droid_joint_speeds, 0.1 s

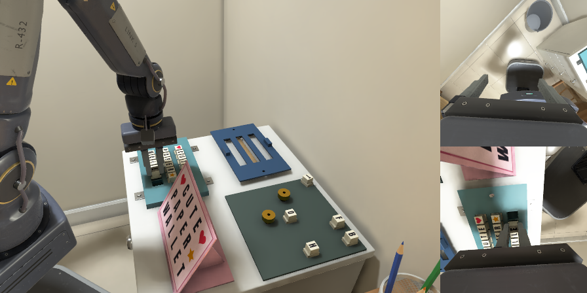R joints -8 21 -22 127 -23 31 -37, 342 -269 760, 0 0 -100, -70 71 0, 17. L joints -28 7 -9 107 -19 73 26, 368 168 958, 0 0 -100, 0 -100 0, 110. Torso joints 399. Base. Camera -94 -667 1226, 72 37 -58, 46 -89 -1

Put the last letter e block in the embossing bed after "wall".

[0.01, 0.08, -0.01, 0.02, -0.01, -0.10, 0.02, 0.88, 0.00, 0.00, 0.00, 0.00, 0.00, 0.00, 0.00, 0.00, 0.000, 0.000, 0.000, 0.00]
